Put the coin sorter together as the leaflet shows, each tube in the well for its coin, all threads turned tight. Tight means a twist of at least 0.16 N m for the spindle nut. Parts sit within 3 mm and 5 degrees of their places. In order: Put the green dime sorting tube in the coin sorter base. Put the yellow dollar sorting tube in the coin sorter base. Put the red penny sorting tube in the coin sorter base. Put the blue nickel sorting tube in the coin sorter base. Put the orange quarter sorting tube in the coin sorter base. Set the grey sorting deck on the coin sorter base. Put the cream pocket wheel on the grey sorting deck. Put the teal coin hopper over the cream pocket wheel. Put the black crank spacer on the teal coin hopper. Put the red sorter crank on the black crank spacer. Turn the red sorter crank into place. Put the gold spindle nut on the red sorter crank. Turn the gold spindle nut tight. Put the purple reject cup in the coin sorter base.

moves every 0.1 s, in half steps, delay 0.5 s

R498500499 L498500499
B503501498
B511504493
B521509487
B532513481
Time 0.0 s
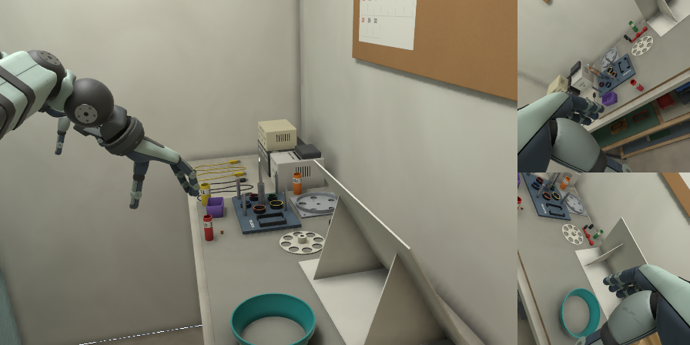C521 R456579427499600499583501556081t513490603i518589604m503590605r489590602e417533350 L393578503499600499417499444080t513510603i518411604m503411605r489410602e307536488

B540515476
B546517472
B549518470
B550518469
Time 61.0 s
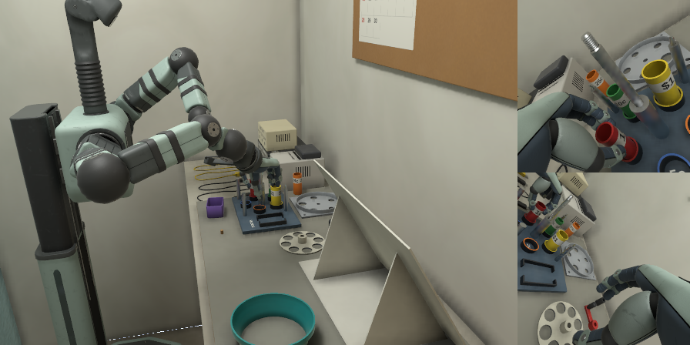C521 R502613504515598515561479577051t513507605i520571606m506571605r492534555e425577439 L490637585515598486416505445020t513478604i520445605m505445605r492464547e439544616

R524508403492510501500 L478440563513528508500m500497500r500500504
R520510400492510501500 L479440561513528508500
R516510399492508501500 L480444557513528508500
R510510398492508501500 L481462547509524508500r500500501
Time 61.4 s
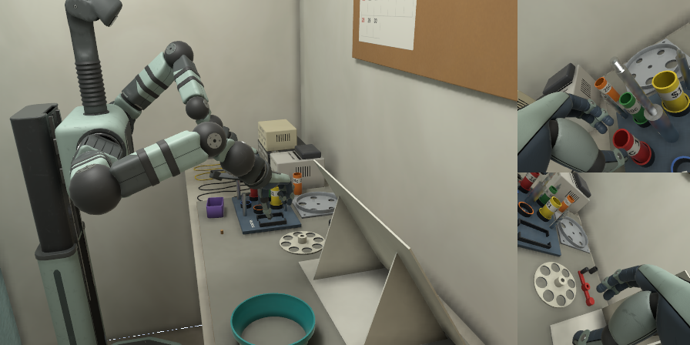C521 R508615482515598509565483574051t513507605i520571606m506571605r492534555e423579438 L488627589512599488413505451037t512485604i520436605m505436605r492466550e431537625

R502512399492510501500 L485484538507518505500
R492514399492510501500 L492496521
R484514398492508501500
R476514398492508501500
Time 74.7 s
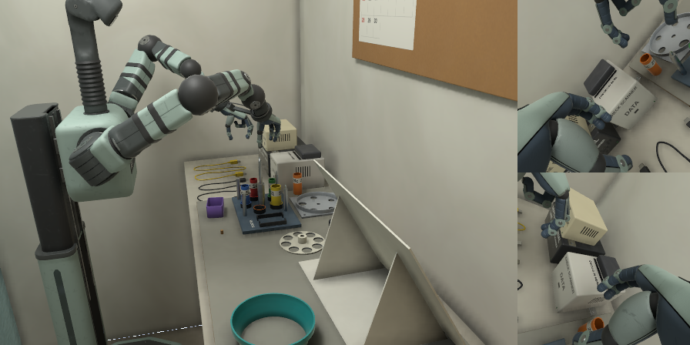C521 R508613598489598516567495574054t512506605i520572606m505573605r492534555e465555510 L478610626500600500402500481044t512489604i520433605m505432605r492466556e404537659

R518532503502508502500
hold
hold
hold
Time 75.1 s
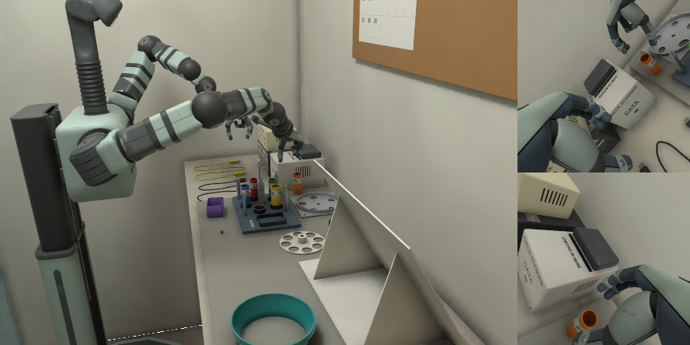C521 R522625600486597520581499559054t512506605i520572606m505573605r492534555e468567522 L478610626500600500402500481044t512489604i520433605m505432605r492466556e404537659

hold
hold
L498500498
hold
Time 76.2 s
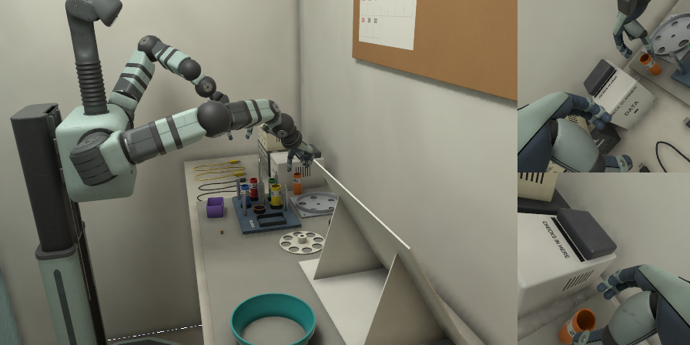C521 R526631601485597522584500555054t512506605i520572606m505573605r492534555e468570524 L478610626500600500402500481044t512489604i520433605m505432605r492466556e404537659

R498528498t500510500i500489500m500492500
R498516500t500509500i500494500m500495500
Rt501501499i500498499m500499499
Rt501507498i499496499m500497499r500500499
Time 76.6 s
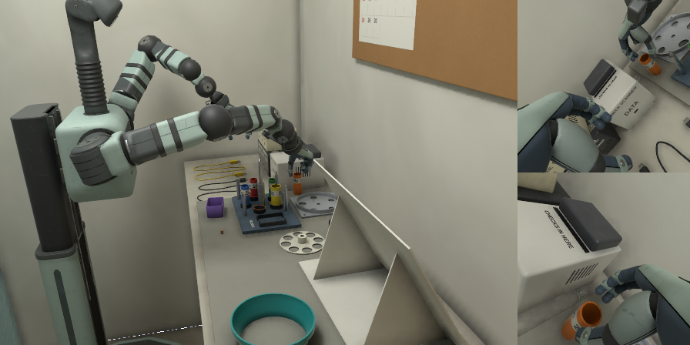C521 R526637601485597522584500555036t512514605i520563606m505563605r492534555e469573524 L478610626500600500402500481044t512489604i520433605m505432605r492466556e404537659

R498504500t502514496i499493498m500494498r500500497
Rt502518495i498491497m500493497
hold
Rt502518495i498489497m500492497r500500498
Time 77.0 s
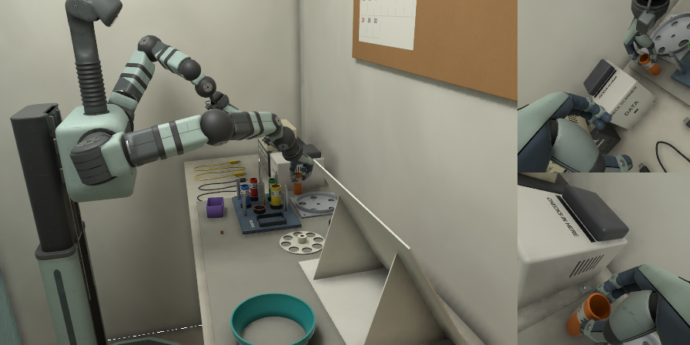C521 R526641601486597522584500555023t512520605i520556606m505555605r492534555e470575524 L478610626500600500402500481044t512489604i520433605m505432605r492466556e404537659

Rr500500498
Rr500500498
R498498498
R505474493500504500500i499490497r500500498
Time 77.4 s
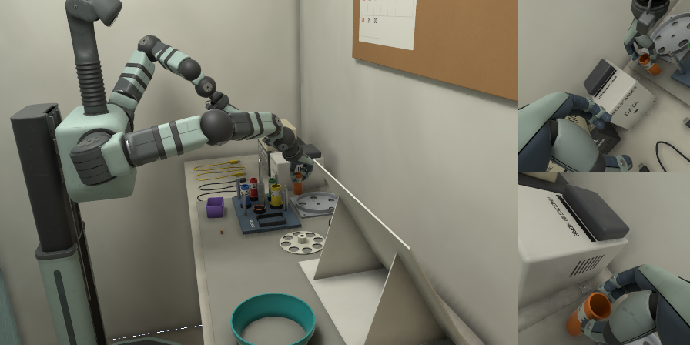C521 R526641601485597522584500555021t512521604i520556605m505554605r492534553e470575524 L478610626500600500402500481044t512489604i520433605m505432605r492466556e404537659

R515448482500508500500t502515496i499491498m500494498
R535434466500516498500t501513497i499493498m500495499r500501498
R548436450500524500500
R542438438500530500500i499492498r500501499
R520442436500534500500m499495498r500501499
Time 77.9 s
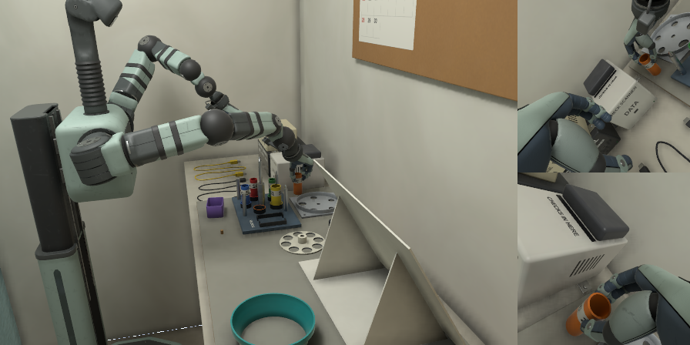C521 R527639600485597522584501554021t512521604i520555605m505554605r492534550e470574524 L478610626500600500402500481044t512489604i520433605m505432605r492466556e404537659

R479448437500534500500e495458438
R441456443500532500500
R420464447500530500500
R411470452500528500500t502514496i498491497m500494497r500501499
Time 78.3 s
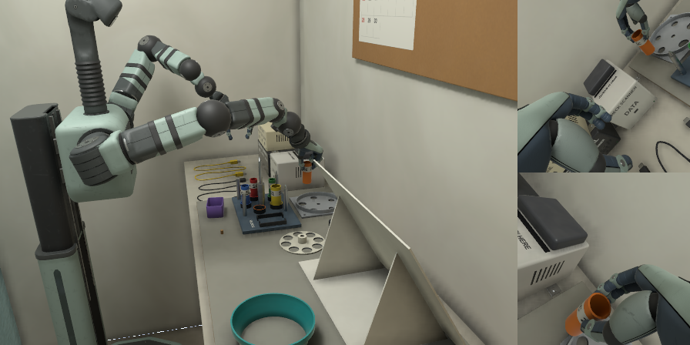C521 R536626591490597524592500539021t512521604i520556606m506554606r492535548e468567521 L478610626500600500402500481044t512489604i520433605m505432605r492466556e404537659

R408472455500528500500t503516496i498490497m500493497
R408474455500528500500t503518495
R409476455500528502500
R412482456500526502500t502518495e460442487
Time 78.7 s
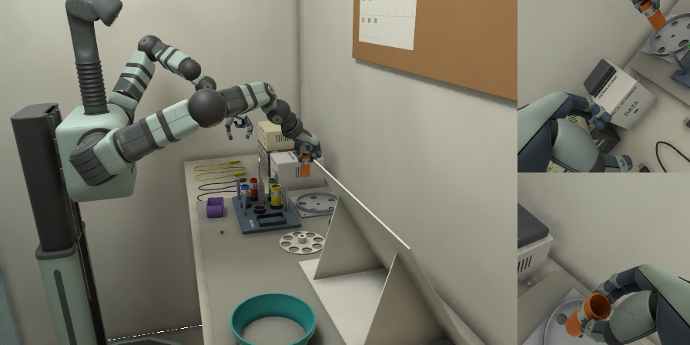C521 R524615577497597526599500513021t512521604i520555606m505554605r492536547e466557506 L478610626500600500402500481044t512489604i520433605m505432605r492466556e404537659

R423502464500524502500e455440500
R438524471498520502500e466454510
R461540481498512502500t502515496i499491498m500495498e487482514
R479546490500506502500t502514497i499492498
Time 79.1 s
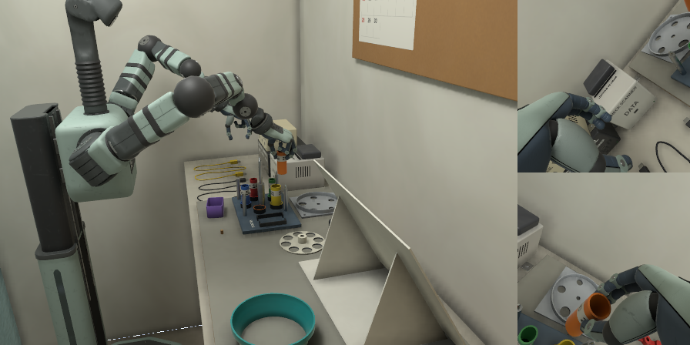C521 R508610568502596526600499494021t512521604i520555605m505554605r492536546e460549497 L478610626500600500402500481044t512489604i520433605m505432605r492466556e404537659

R491548496t501513497m500496499
R496546497
R498542500
R498542500
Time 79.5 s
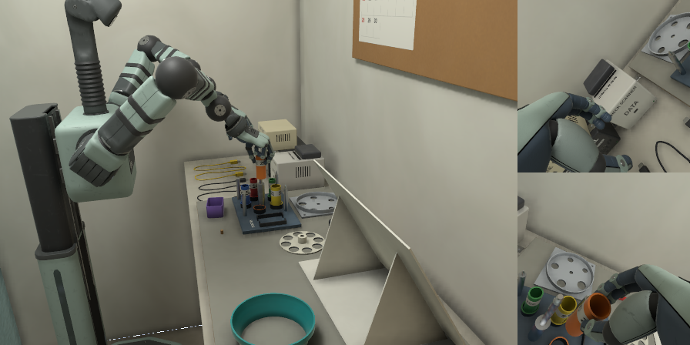C521 R495613562506597525598499480021t512521604i520555606m505554605r492536546e454539498 L478610626500600500402500481044t512489604i520433605m505432605r492466556e404536659

R498544500
R498540500
R498524500
R498508500
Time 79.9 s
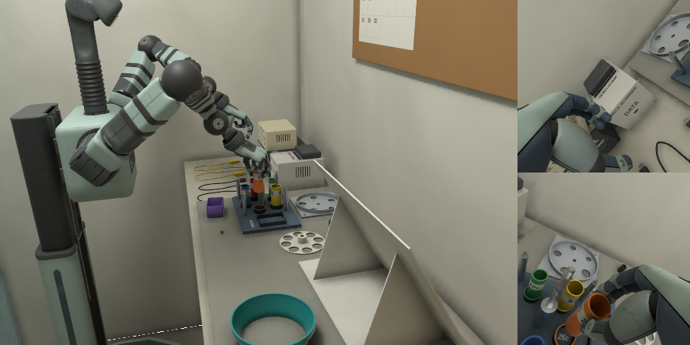C521 R494624561505597525598500479021t512521604i520555606m505554605r492536546e457543500 L478610626500600500402500481044t512489604i520433605m505432605r492466556e404537659

hold
hold
R497506495498500498500
R497510491
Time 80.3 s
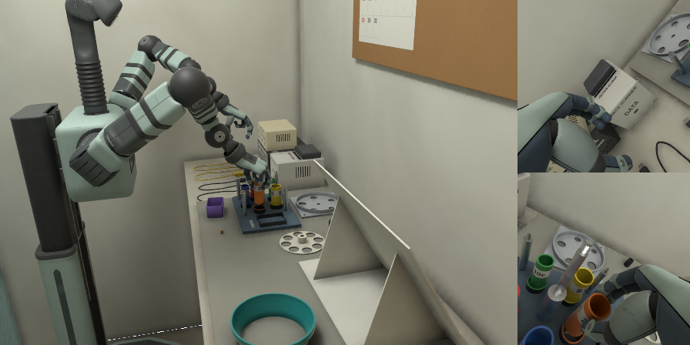C521 R494631561505597525598500479021t512521604i520555606m505554605r492536546e460546503 L478610626500600500402500481044t512489604i520433605m505432605r492466556e404537659

R497510493498500498500
R499506496
R498512498
R498518500t503513497m500495498
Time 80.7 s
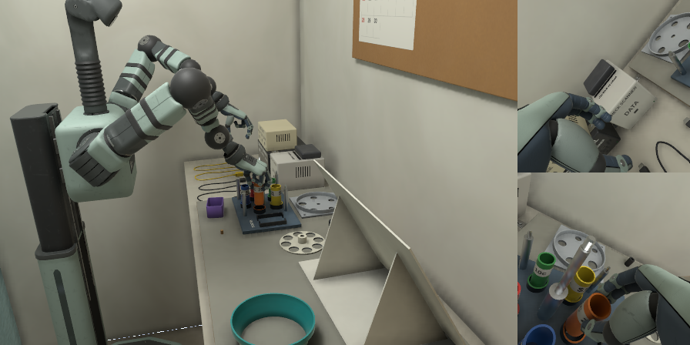C521 R494631561506597525598500479021t512521604i520555606m505554605r492536546e460547503 L478610626500600500402500481044t512489604i520433605m505432605r492466556e404537659

R498520500
R498518500
R498512500
hold
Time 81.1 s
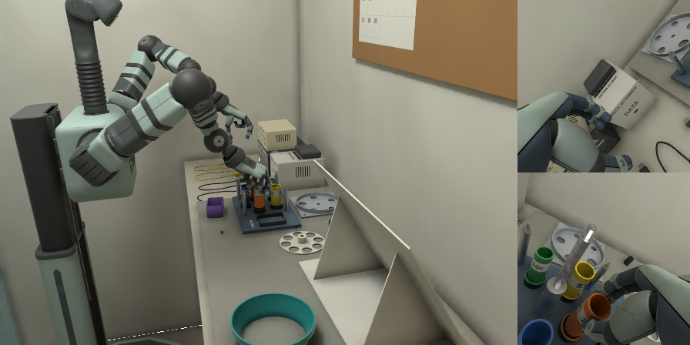C521 R494634560506597524598499479021t512521604i520555606m505554605r492536546e461548504 L478610626500600500402500481044t512489604i520433605m505432605r492466556e404537659

hold
Rt501510498i499494498m500497499 L524514480500516502500t500498500i500502500m500501500
Rt500503500i500498500m500499500 L550530460502530502500t500495500i500505500m500505500e552522491
Rt500499500i500501500m500501500 L561538452502536502500t500491500i500508500m500508500
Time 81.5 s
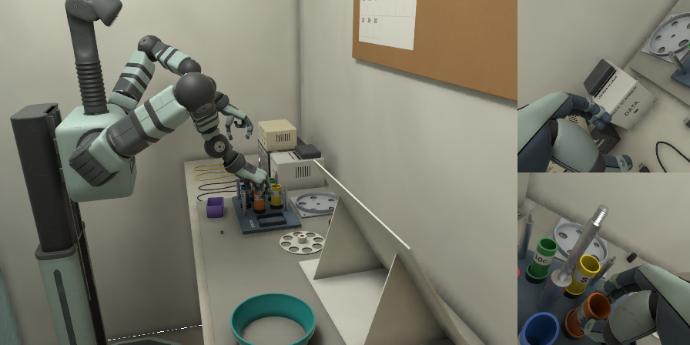C521 R494637560506597524598499479021t513521605i520555606m505554605r492536546e462550505 L478610626500600500402500481044t512489604i520433605m505432605r492466556e404537659

L561536454502536502500t500489500i500510500m500510500
Ri500501500m500501500 L559534454502536502500t500499500i500501500m500501500
R498496500t500499500i500501500m500501500 L559536452500538502500t501494499i500503499m500503499r500500499
R498472500t500497500i500503500m500503500e494490489 L561538452500538502500t500499500i500502500m500502500r499500500
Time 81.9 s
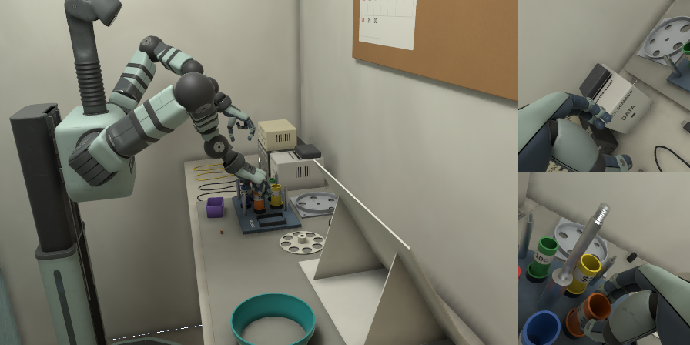C521 R494637560507597524598498479022t513520605i520556606m505554605r492536546e462550505 L483613622499600501400499492041t512488604i520435605m505433605r492466556e409539658

R502444500500498500500t500494500i500507500m500508500r500499502 L561536454502536502500t500497500i500504500m500504500r500500501
R512436500496488499500i500507500m500508500r500498505 L559534454502536502500t500498501m500504501r500500501
R527444499494476501500t500497500m500506500r500498506 L559534454502536502500t500495499m500502499r500500499
R538462503492468501500r500498505 L561536452500536502500t499500500m500501500r500500499
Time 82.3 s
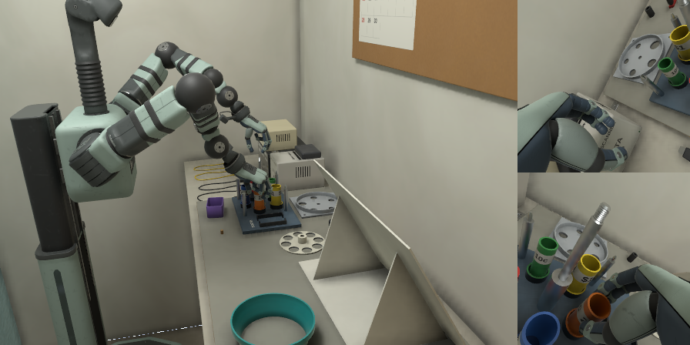C521 R494637560506597524598499479025t512518605i520557606m505556605r492536546e462550505 L497621612497600502402497520027t513480604i520441605m505440605r492466555e422544653

R544480504490466500500t500501500r500499504 L561538452500536502500t500498500m500501500
R544490504487464502500r500500503 L561538456502536502500t501493498i500503499m500504499r500500499
R542490503489464502500 L558536458502536502500t500499500i501500500m499500500r500500501
R540490503490464500500 L547538464500530502500t500502501i500500501m500499501r500500501
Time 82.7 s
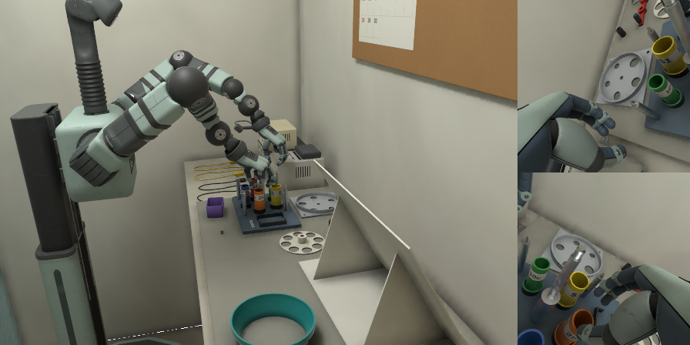C521 R497625560504597522599498488038t512513605i520564606m505564605r492534551e458545498 L511629602495600504411494546019t513476604i520445605m505445605r491466556e435552644

R540492503490464500500 L533540473500520500500i500499501
R540492505490464500500 L517524487500510498500
R542492505488464500500 Lt500501500
R540496505488464500500
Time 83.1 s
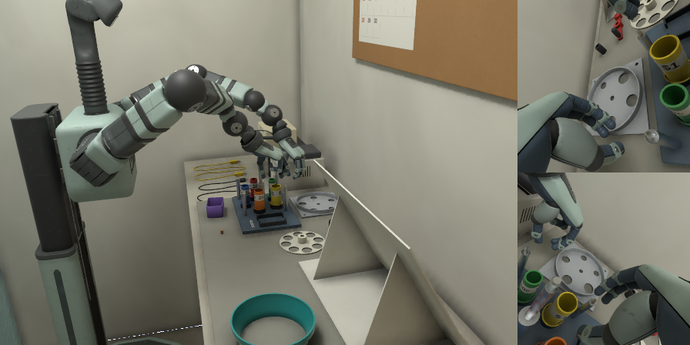C521 R507622561498599515599500515038t512514605i520565606m505565605r492534555e459547493 L524637592494600506428492569013t513472603i520446605m505447604r491466555e447564629

R540502503490464500500
R542514503490464500500
R540530503490466500500
R528546503492474501500
